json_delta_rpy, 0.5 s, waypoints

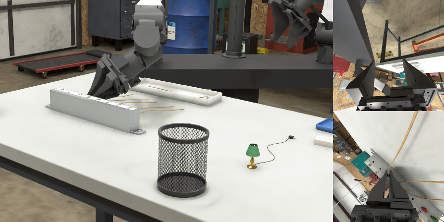R 610 -506 26, 23 -82 -52, 55 55 -62, 8. L 270 68 109, 4 -62 -78, 97 21 -13, 75. Camera 1857 -494 389, -95 13 -30, 13 99 3

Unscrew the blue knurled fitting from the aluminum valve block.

{"right": {"position": {"x": -0.3, "y": 0.3, "z": 0.0}, "grip": 0.04}, "left": {"position": {"x": -0.2, "y": 0.1, "z": 0.0}}}
